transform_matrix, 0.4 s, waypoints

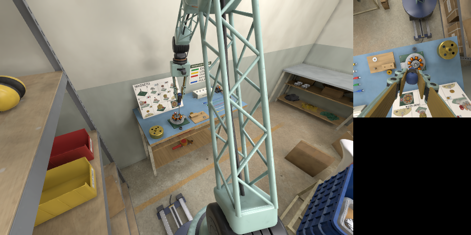R 779 -259 259, 0 0 -100, 33 95 0, 31. Base. Camera 54 168 745, 67 -37 -64, -49 -87 0
matrix: -0.946 0.325 0.000 0.779 0.325 0.946 0.002 -0.259 0.000 0.002 -1.000 0.259; gripper: 0.031
base: 0.000 0.000 0.000

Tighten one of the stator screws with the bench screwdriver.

matrix: -0.944 -0.331 -0.001 0.779 -0.331 0.944 0.002 -0.259 0.001 0.003 -1.000 0.259; gripper: 0.001
